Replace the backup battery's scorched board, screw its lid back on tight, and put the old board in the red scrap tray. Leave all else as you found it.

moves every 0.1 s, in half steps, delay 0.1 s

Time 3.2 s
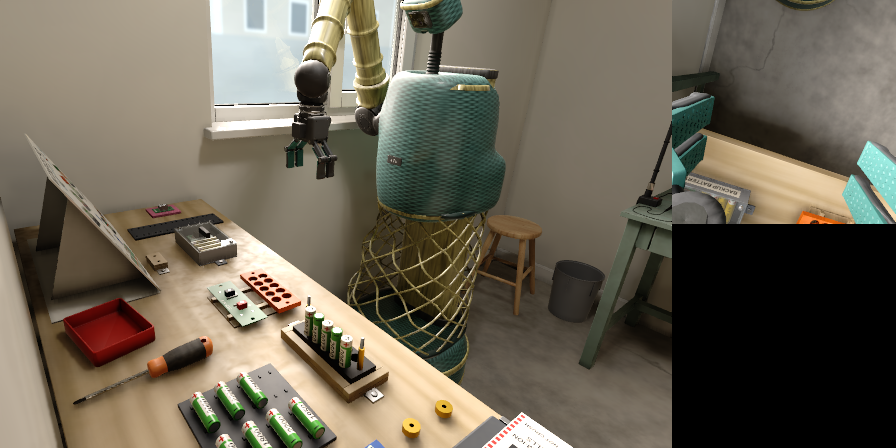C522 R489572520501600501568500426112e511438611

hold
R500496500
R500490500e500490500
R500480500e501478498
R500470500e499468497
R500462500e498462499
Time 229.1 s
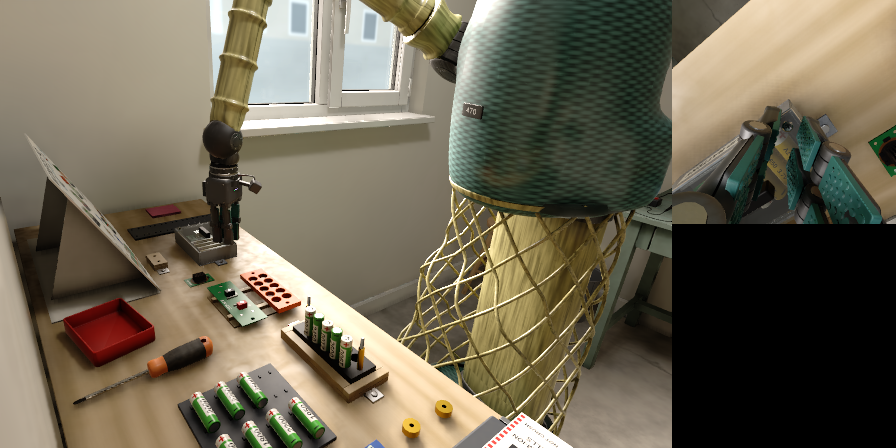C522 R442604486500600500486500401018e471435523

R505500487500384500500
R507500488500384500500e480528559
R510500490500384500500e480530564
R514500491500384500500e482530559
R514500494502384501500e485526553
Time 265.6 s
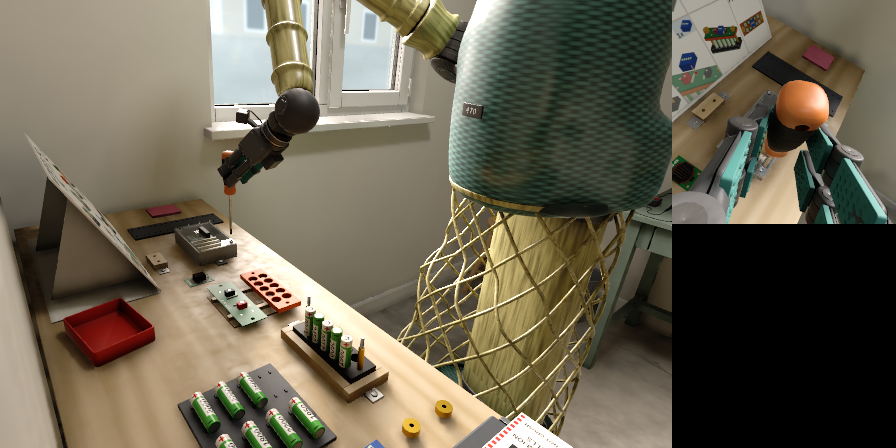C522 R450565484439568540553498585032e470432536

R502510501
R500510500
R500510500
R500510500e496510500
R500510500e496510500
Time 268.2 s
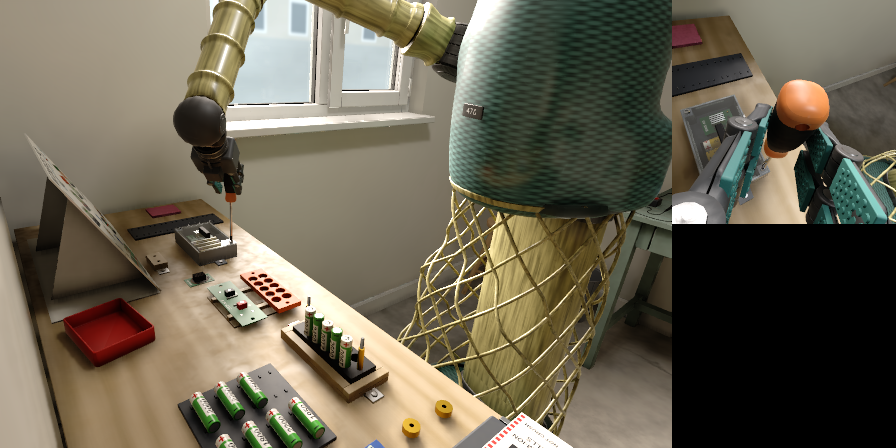C522 R446569481507568573600498492032e462453530

R494510508499560502500e487530529
R493510510499560502500e488526535
R493510510501560503500e490524540
R494512511501562503500
R496512512501562503500
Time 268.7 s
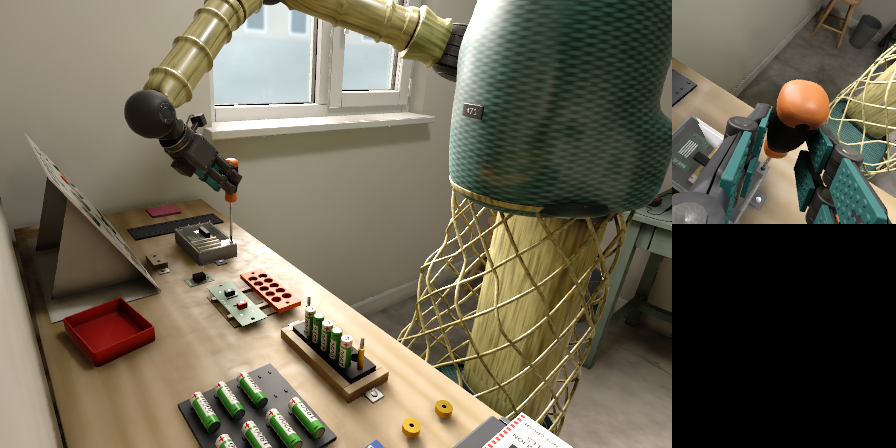C522 R443568482545568557580497441032e459460538

R496512512504560502500
R497512510504546502500e495514543
R500512509504532502500
R501512507504524502500
R502512505505524503500
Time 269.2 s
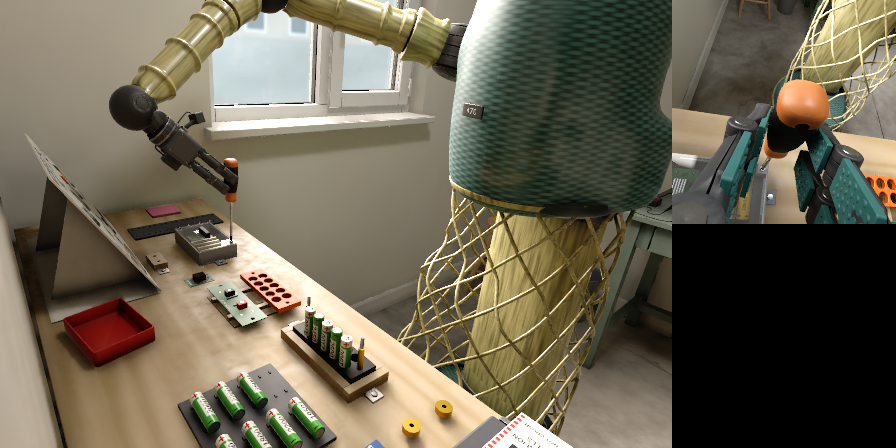C522 R442568483566568532547496412032e457463550

R502512505505524503500
R498500499500498500500
hold
hold
hold
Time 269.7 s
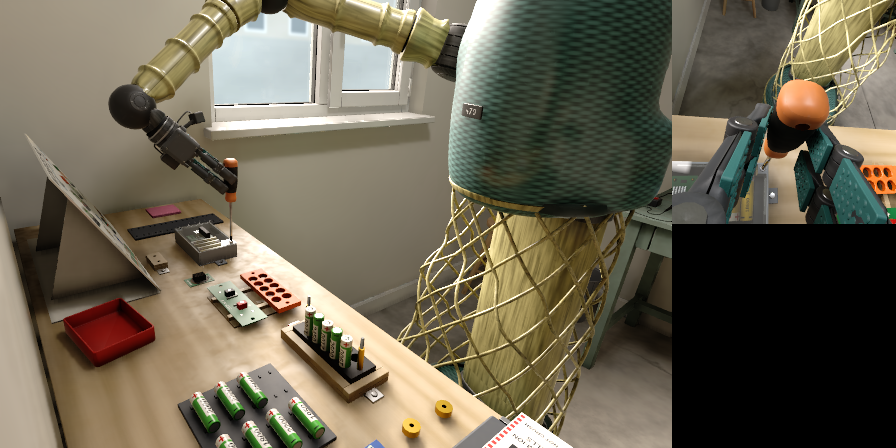C522 R442568484568568528542495409032e457463552

hold
R499492502
R500482500
R503466495500498504500
R506458485495496509500e510468512
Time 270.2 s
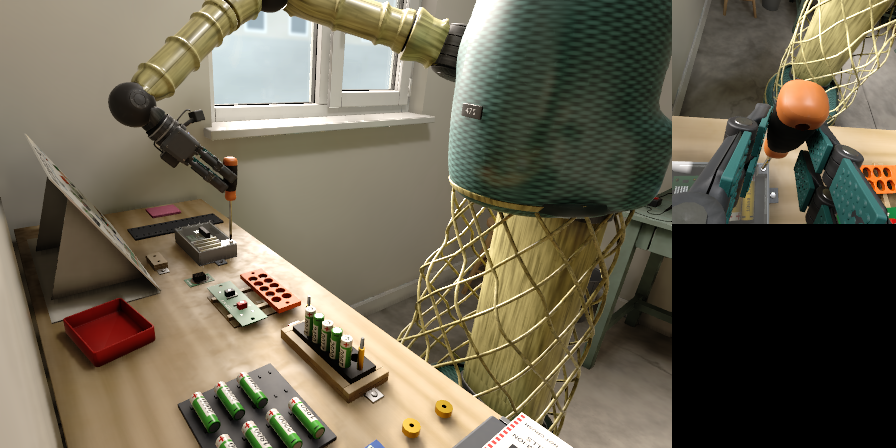C522 R442567484568568528542496409032e458461553

R510466460487494525500e514456512
R514482435480492542500e520440506
R521496409473490560500e526426498
R526506391465488570500e532418487
R526510383462488572500e536418467
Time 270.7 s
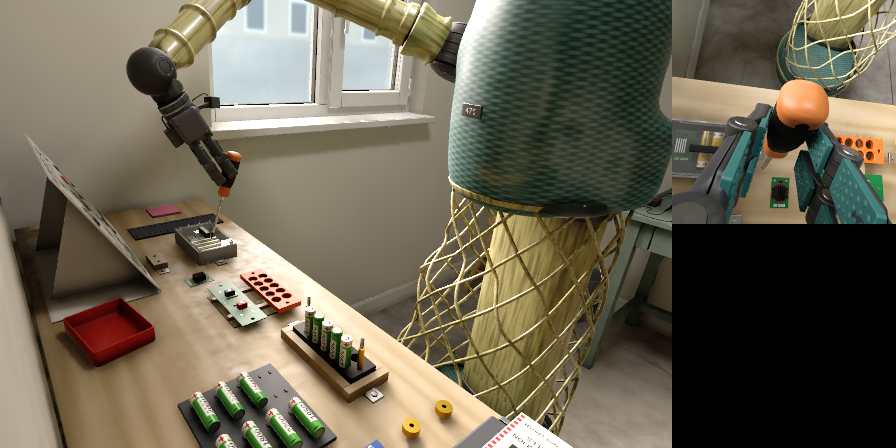C522 R445561470541589520549497413032e462447553

R524514382462488568500e537422443
R519524383464488555500e534438414
R515534383469490542500e532456388
R509544385475492534500e533478370
R506548386478494529500e535494362
